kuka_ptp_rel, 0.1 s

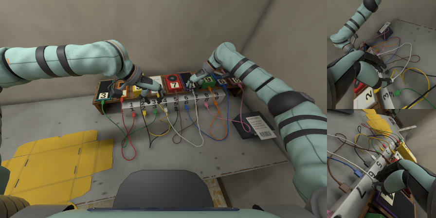R joints 69 45 -48 69 136 -99 -38, 547 -158 127, 0 0 -100, -17 99 0, 7, tips 18 30 104, 22 49 106, 8 49 105. L joints 90 61 -71 120 114 -60 16, 396 38 213, 0 0 -100, -20 98 0, 25, tips 13 -21 104, 20 -58 105, 5 -58 105. Torso joints 269. Base. Head 0 48. Camera 119 -1 537, 59 0 -81, 0 -100 0

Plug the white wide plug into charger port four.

R: PTP_REL {A1 -0.29, A2 0.46, A3 0.07, A4 0.95, A5 -0.05, A6 0.23, A7 0.29}
R: GRIP(0.0)
L: PTP_REL {A1 0.05, A2 0.08, A3 0.01, A4 0.21, A5 -0.10, A6 0.03, A7 0.18}
L: GRIP(24.5)
